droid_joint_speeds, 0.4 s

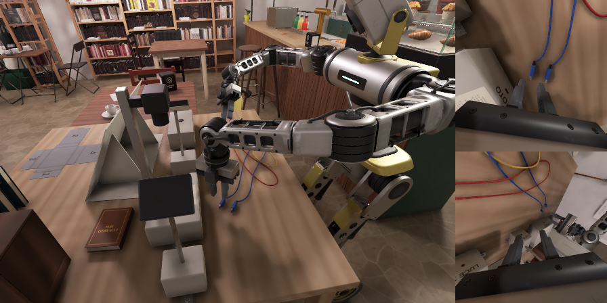R joints 67 75 -73 110 -58 45 1, 454 -208 153, 31 75 -59, -38 66 64, 35. L joints 91 15 -103 59 97 -79 93, 562 96 66, 0 0 -100, -76 65 0, 25. Torso joints 392. Base. Camera 653 577 556, -20 -80 -57, -96 27 -3

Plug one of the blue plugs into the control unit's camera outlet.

[0.00, 0.00, 0.00, 0.00, 0.00, 0.00, 0.00, 0.68, -0.11, -0.03, -0.02, -0.06, -0.06, 0.08, -0.01, 0.77, 0.000, 0.000, 0.000, 0.000]
